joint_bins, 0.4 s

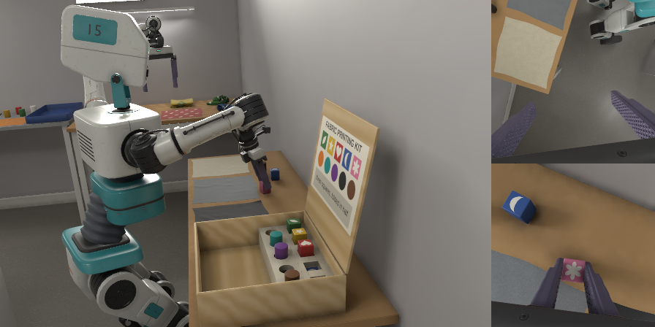R joints 111 25 -120 100 -92 66 87, 529 -125 34, 30 -7 -95, -22 -97 0, 33. L joints 167 49 -137 82 -49 115 -68, 363 380 378, -1 0 -100, -100 0 1, 128. Torso joints 267. Base. Camera -351 -1337 642, 52 79 -33, 82 -56 -5

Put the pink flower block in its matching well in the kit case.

131 129 131 128 132 132 126 55 128 128 128 128 128 128 128 255 128 128 128 128
